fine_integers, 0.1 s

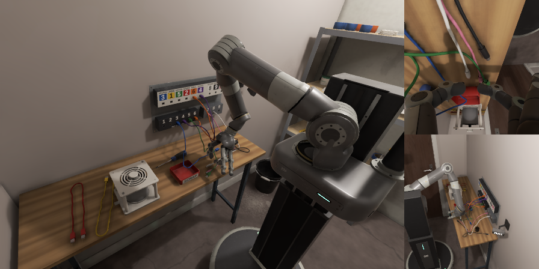R 99 -429 871, 50 -4 -86, 10 99 1, 22, tips 0 -24 157, 30 125 157, 0 22 160, -30 124 157. Base. Camera 655 162 1562, -52 -66 -55, -81 58 7
9933,-42896,87109,1424,26088,-181,2228,0,-2403,15747,3034,12497,15678,0,2155,15987,-3034,12445,15701,0,0,0

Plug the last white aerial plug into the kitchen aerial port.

9905,-43006,86995,1426,26107,-180,2234,0,-2403,15847,3034,12414,15705,0,2215,16009,-3034,12462,15685,-2,0,3
